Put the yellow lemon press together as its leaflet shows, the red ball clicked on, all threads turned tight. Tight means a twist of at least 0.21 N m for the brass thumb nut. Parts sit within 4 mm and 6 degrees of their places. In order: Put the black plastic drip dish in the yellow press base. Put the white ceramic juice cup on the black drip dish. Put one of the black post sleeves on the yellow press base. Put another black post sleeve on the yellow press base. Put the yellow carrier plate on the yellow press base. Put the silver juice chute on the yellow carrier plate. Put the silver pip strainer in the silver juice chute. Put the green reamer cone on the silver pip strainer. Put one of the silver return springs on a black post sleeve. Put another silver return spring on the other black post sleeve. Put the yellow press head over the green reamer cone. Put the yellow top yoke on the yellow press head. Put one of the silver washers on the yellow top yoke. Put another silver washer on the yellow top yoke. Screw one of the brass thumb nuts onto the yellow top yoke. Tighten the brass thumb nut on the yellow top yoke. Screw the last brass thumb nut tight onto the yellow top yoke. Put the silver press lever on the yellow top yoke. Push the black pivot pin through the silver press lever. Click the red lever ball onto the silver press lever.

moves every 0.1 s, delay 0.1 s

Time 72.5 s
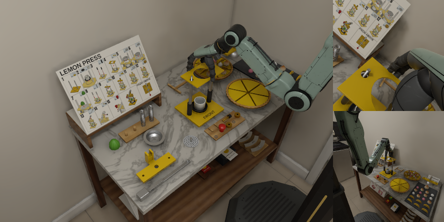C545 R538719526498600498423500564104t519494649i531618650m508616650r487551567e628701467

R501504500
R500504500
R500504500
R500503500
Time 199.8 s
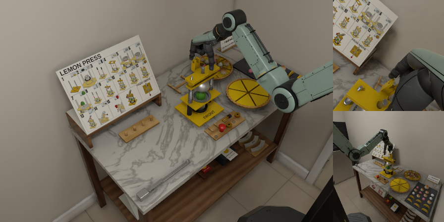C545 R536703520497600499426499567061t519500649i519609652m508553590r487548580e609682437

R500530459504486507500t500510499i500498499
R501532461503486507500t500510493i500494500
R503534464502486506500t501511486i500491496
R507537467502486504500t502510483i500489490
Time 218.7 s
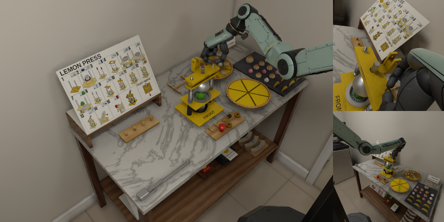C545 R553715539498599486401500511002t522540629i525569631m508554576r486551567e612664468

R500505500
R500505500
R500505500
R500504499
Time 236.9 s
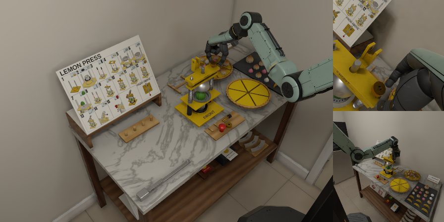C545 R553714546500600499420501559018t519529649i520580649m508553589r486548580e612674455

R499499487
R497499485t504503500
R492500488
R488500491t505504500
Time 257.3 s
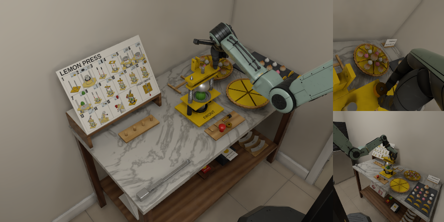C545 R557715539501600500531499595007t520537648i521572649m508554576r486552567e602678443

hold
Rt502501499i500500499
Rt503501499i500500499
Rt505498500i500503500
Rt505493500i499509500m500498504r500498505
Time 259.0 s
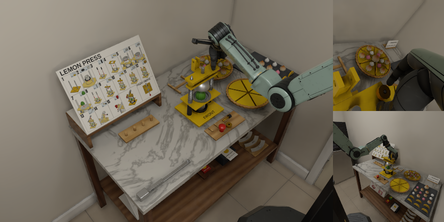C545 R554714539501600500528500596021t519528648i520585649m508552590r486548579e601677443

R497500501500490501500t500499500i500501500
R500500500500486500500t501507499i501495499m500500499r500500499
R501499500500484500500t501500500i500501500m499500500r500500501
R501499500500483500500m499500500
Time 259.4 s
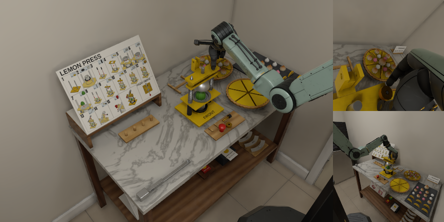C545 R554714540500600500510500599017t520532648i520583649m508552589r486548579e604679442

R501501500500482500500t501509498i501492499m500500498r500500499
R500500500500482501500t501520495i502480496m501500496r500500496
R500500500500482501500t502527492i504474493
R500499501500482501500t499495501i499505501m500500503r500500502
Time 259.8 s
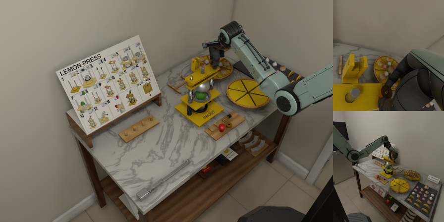C545 R554715539501600500483501599011t521535648i521578649m508552586r486549577e608681441

R500499501500482501500t498494501m500500503r500500503
R500500501500482500500t497493501i499507501
R500500500500482500500i499503501m500501501
R500500500500482501500t500499500
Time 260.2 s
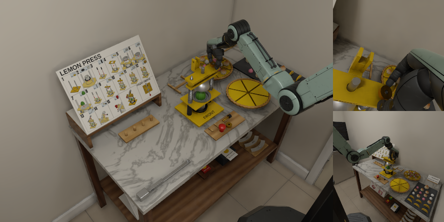C545 R554715540501600500453500588021t519528649i520584650m508552589r486549579e611681443

R500500500500482501500t500501500i500499500
R500500500500482500500i500498500
R500500500500482500500
R500500500499483501500
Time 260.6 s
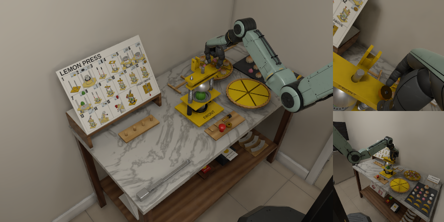C545 R553715540501600500433500574020t519529649i520583650m508553589r486549580e613680446

R500500500499485501500
R500500500500488500500
R501499500500492500500
R500500499499496500500
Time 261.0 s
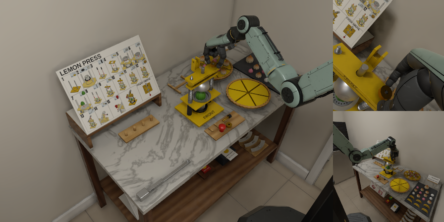C545 R554714540500600500420500561019t519529649i520583650m508553589r486549580e614678449

R500500499499498500500
hold
hold
Rt500501500i500497500
Rt501505500i501493500
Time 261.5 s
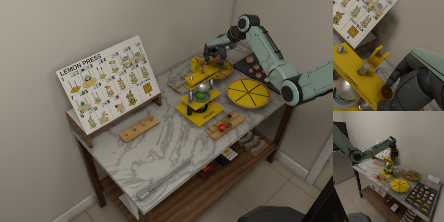C545 R554715540500600499419501559019t519529649i520583650m508553589r486549580e614678449

Rt500508500
Rt500507500i500498499
Rt500505498i501491497m500500499r500500499
R500500500t502515495i503481494m500499496r500500497
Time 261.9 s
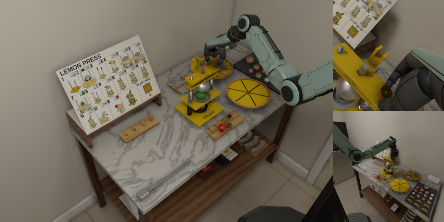C545 R554715540500600499419501559012t519534649i520579650m508553589r486549579e614678450

Rt503525491i505471490r500500496
Rt503526491m500500496
Rt503525492m500500496r500500497
Rt502517495i503481494m500500496r500500497
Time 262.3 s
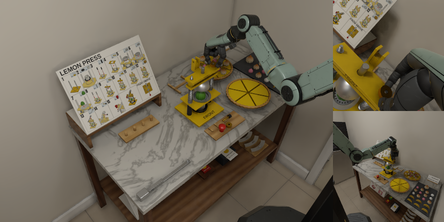C545 R554715540500600499419501559010t519535648i521577650m508553584r486549575e614678450

Rt501510498i502487497m500500496r500500497
Rt502514497i503484496m500500496r500501497
Rt502511497i502487496m500500496r500501497
Rt502513497i502485496m500500496r500501497
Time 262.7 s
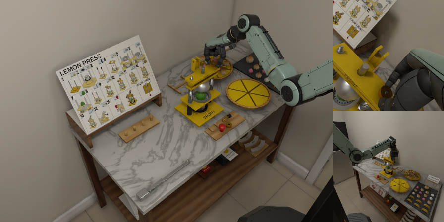C545 R553715540500600499419501559011t519534648i521577650m508553579r486549571e614678450

Rt502516496i502482495m500501497r500501497
Rt502515496i503483495
Rt502511497i502487496m500501499r500501498
R500500499500501500500t502515496i503483495r500502499
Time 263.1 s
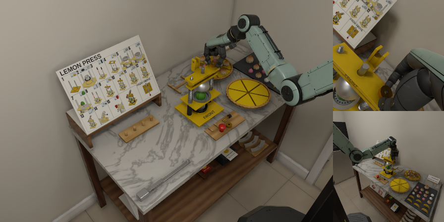C545 R553715540500600499419501559012t519534648i521577650m509554576r486551568e614678450

R500500499500507500500t503519494i503480493r500501499
R500500499500514500500t503522493i504477492
R500500499501518500500t504525492i504475491
R500499499501519500500t506527491i505473490
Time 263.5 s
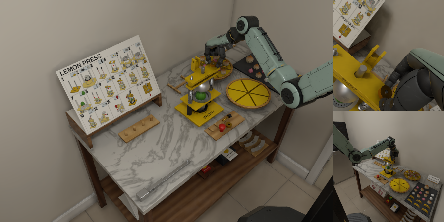C545 R554715540500600500431500572011t517535648i521576650m509554576r486552567e613680446

R500499499500519500500
R500499499500519500500
R499499499500518499500t509527491
R499499499500518499500
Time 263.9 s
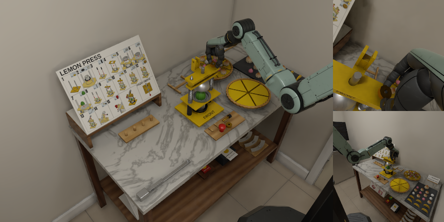C545 R554715540500600499454501589010t515536648i524576650m509554576r486552567e612681443

R500499499501519500500
R500499499501518500500t512527491
R500499500500512499500t514526491
R500499500500505499500
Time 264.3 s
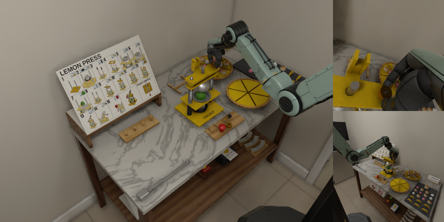C545 R554715540500600500476500597009t514536647i525575650m509554576r486552567e609681441

R500499500t515526491
hold
Rt513522494i500478492
Rt504508498i499492497
Rt499500500i501500500
Rt499500500i501501500
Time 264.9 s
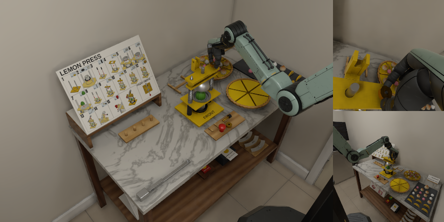C545 R554715540500600500476500597010t514535648i523575650m509554576r486552567e609681441

Rt501500500i501501500
Rt501500500
Rt501498500i500502500
Rt502494500i498507500m500499503r500499503
Rt505491500i497509500m500500507r500497507
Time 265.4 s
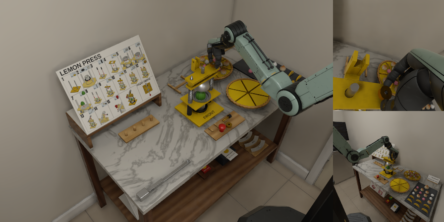C545 R554714540500600500476500597016t514532648i524580650m509554576r486551568e609681441

Rt504494501i496506500m500500507r500497509
Rt503498501m499500507r500498508
Ri498500500m499499506r500500505
Rt501501500m500499506r500500503
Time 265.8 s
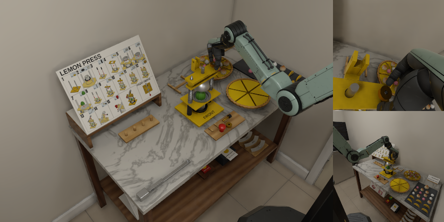C545 R554714540500600500477500597024t518526649i520586650m508552587r487548578e609681441

Rm500500503
Rm500500502r500500501
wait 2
R500500500500498500500t501503500i500497500
R500500500500495500500t501507499i500492499m500500499r500500499
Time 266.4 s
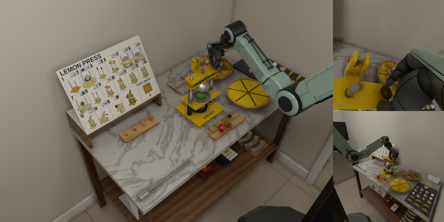C545 R554714540500600500476500597023t519527649i520586650m508552589r486548579e609681441

R500500499500491500500t501501500i500498500m500501500r500500501
R500500500500488500500t500505499i500494499r501500500
R500500500500485500500t500498500i500502500m500500501r500500501
R500500500500483500500
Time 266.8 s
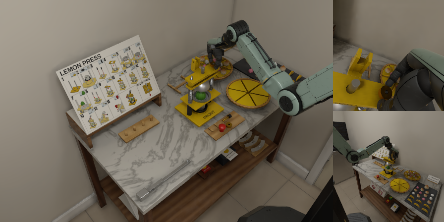C545 R554715540501600500462500592016t520532648i520580650m508553589r487548580e611681442

R500500500500482501500
R500499500500482501500
R501500500499482500500
R500500500499482500500
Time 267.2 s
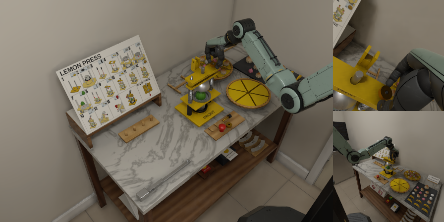C545 R554715540501600500435500576019t520529648i520583650m508552590r487548580e613680445

R500500500500484501500
R500500500500487501500
R500500500500491500500
R501500499500494500500
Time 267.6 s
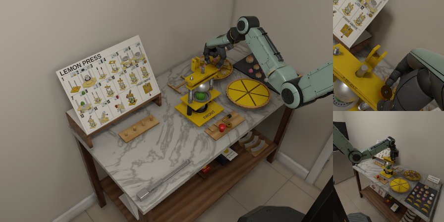C545 R554715540500600500422500563019t520529648i520583650m508552590r487548580e614678449

R504500496499497500500
R508500495
R510500499
R511500504i500497500
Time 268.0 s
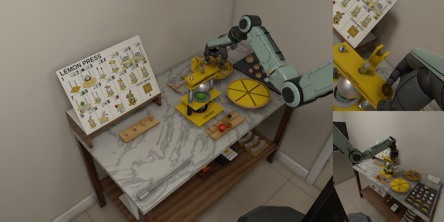C545 R555715539500600500419500559021t520529648i520587650m508552590r487548580e615679448

R513500505i500494500
R510500505i500493499
R492500513i501492499
R474500520i501494499
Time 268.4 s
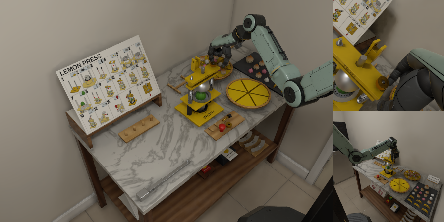C545 R559715541500600499420500559019t520529648i520583650m508552589r487548580e615677451

R478499511i500499500
R491500496i500502500
R498500488
R497499485t503502500
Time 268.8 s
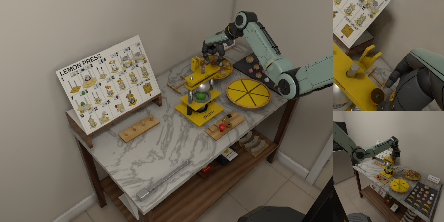C545 R552715545500600499420501559019t516528648i520581650m508552590r487548580e612676453

R493499486t505502501i499501500
R488500491t505504500
R485501495t505505500
R488500495t505508499
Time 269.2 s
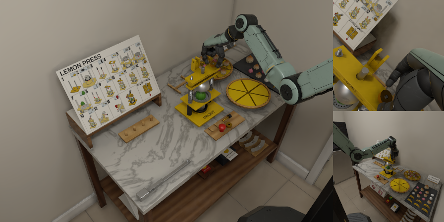C545 R549715539500600499420501559024t520524649i520582650m508552590r487548580e611677450

R508499487t502510499
R525499480t501510499
R522500489t499502500
R509500504t498498500
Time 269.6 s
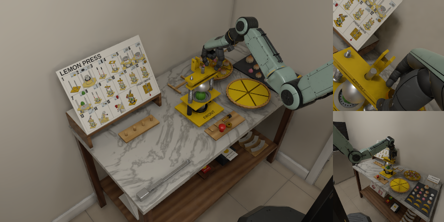C545 R554714533500600500419500559016t522533648i520586650m508552590r487548580e615681444

R503500513t497497500
R504500516t498497500i499496500
R502500515
R500500513t500501500i499499500
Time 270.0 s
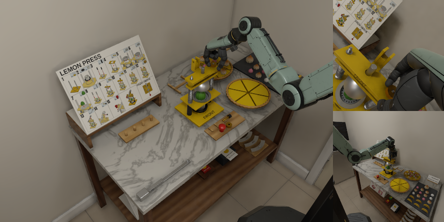C545 R554715537500600499419501559019t520530649i520584650m508552590r487548580e614679448

R498499506t500505500
R497499500t500509500i500501500
Rt500501500i500496500
R499500499t501508497i502486497m500500498r500500498
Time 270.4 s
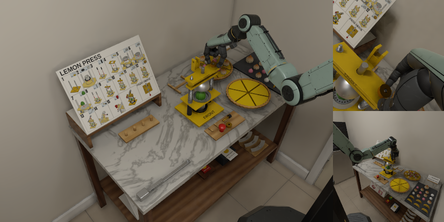C545 R554714540500600499420501560014t519535649i520583650m508552589r487548580e614678450

R499500500t502518494i503477494m500499496r500500496
Rt503523493i504476492
Rt503518495i503483495m500500496r500500496
R500499499t503520494i503482494m500500496r500500497
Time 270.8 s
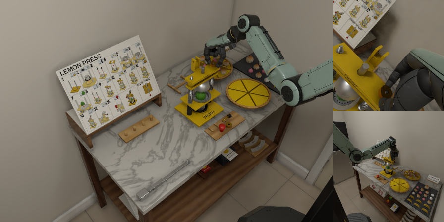C545 R554715540500600499420501560010t519535648i521577650m508551586r487548576e614678449

Ri503481494m500500496r500500497
Rt503523493i503478493m500500496r500501497
Rt504525492i504476492m500500496r500501497
Rt504527491i505474491m500500496r500501497
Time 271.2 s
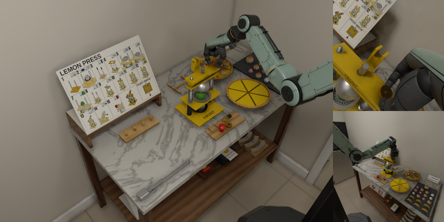C545 R554715540500600499420500560010t519535648i521577650m508552581r487549572e614678449

R500500499m500501497r500501497
Rm500501498r500501497
Rm500502498r500501498
hold
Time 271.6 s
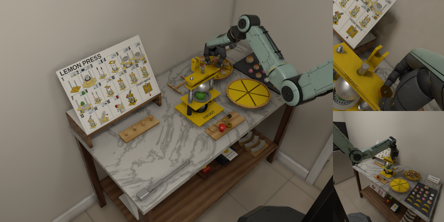C545 R554715540500600499420500560010t519536648i523577650m508553577r486550568e614678449

R500500499500501500500
R500500499500507500500
R500500499500514500500
R499500499500518500500
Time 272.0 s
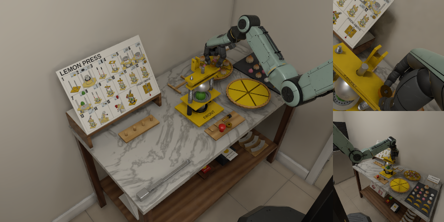C545 R554715540500600499427500568010t518536648i523577650m508554576r486551568e614679447

R499500499500519499500t507526491i502474490r500501499
R500500499500519499500
R499500499500519500500
R499499499501518500500t510526491
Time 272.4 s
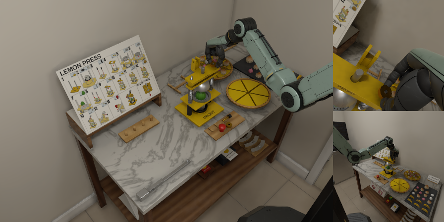C545 R554715540500600499445501584009t515536648i523576649m508554576r486552567e612681444

R499499499501518499500t512527491i502476491
R499499499500519499500
R498499499500519500500
R499500499500519500500t515527491
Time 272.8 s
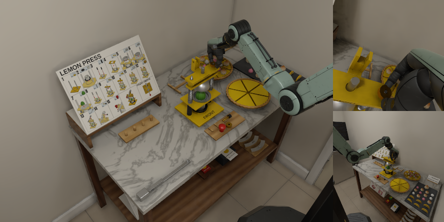C545 R554715540500600499470501595009t513536647i521576649m508554576r486552567e610681442

R499499499500520499500
R500499500500520499500
R499500499500519500500
R496499499501518500500i504479492
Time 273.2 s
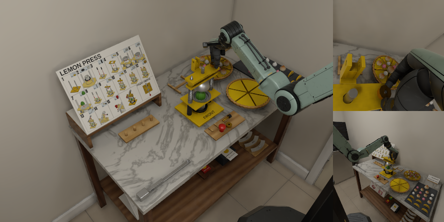C545 R555715540500600499498501600008t516537648i521574649m508554576r486552567e606680442

R495499500501519499500
R495499500500519500500
R494499500500517500500
R495499501500511500500t516525491
